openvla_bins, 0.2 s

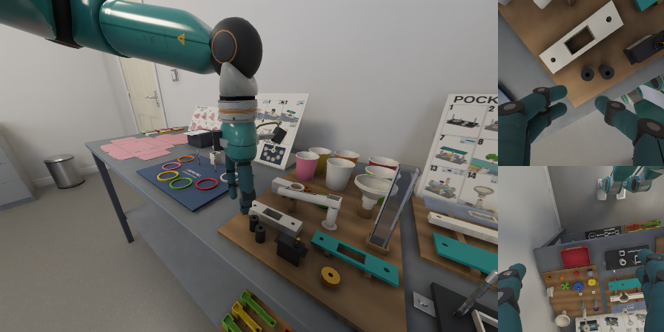R 358 -7 -230, 0 91 40, -70 -29 66, 126, tips 0 -75 146, 12 74 147, -12 74 147. L -14 62 319, 1 91 41, 26 39 -88, 32, tips 0 25 145, 12 -24 147, -12 -24 147. Base. Head 46 24. Camera 270, 0 -91 -41

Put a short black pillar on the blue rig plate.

128 128 128 128 128 128 255 128 128 128 128 128 128 128 128 128 132 127 127 127 92 112 66 128 128 128 128 128 128 128 128 128 128 128 128 128 128
